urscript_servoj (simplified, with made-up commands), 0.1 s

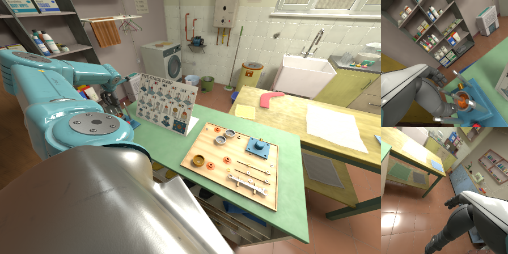R joints 94 102 -82 129 -110 70 -135, 371 -450 1142, 0 0 -100, 97 -24 0, 96, tips 15 -12 123, 21 106 124, 4 106 125. L joints 68 110 -94 71 67 -63 94, 107 829 1032, 0 0 -100, 48 -88 0, 57, tips 15 -12 124, 24 -85 125, 6 -83 125. Torso joints 398. Base. Head 53 45. Camera 89 65 1458, 43 57 -70, 80 -60 0
right: servoj([1.6384, 1.7795, -1.4227, 2.2562, -1.9183, 1.2148, -2.3580])
right: rq_move(0)
right: set_thumb([0.015, -0.012, 0.123])
right: set_index([0.021, 0.106, 0.124])
right: set_middle([0.004, 0.106, 0.125])
left: servoj([1.1811, 1.9197, -1.6399, 1.2461, 1.1776, -1.1000, 1.6396])
left: rq_move(102)
left: set_thumb([0.015, -0.012, 0.124])
left: set_index([0.024, -0.085, 0.125])
left: set_middle([0.006, -0.083, 0.125])
set_torso([0.398])
set_base([0.000, 0.000, 0.0000])
set_head([0.9220, 0.7792])

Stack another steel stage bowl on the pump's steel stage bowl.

right: servoj([1.6362, 1.7785, -1.4262, 2.2548, -1.9210, 1.2109, -2.3570])
left: servoj([1.2197, 1.9770, -1.5182, 1.3627, 1.1276, -1.2496, 1.6212])
left: rq_move(78)
left: set_thumb([0.015, -0.006, 0.124])
left: set_index([0.024, -0.089, 0.125])
left: set_middle([0.007, -0.087, 0.125])
set_torso([0.400])
